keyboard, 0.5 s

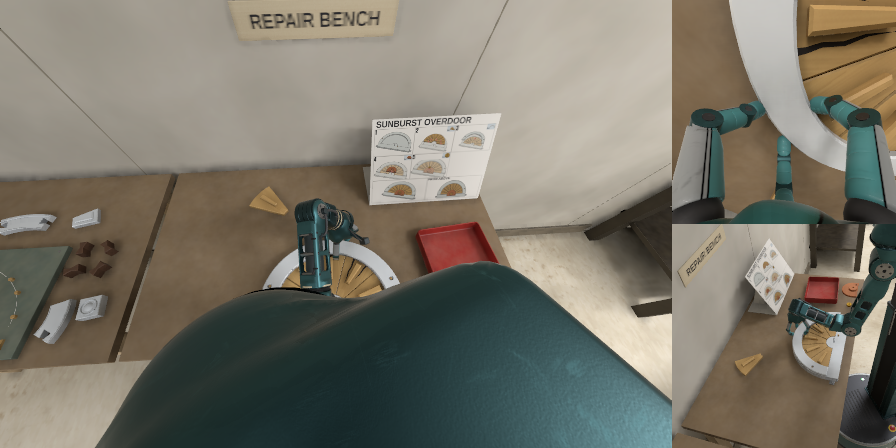R 5 737 345, 0 100 0, -90 0 -43, 56, tips 0 -33 151, 37 21 152, -29 17 151. Base. Head -37 61. Camera 1620, 0 87 49, 100 0 0

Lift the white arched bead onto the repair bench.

> a6 r39 q1 x17 index 0 1 0 middle 1 1 0
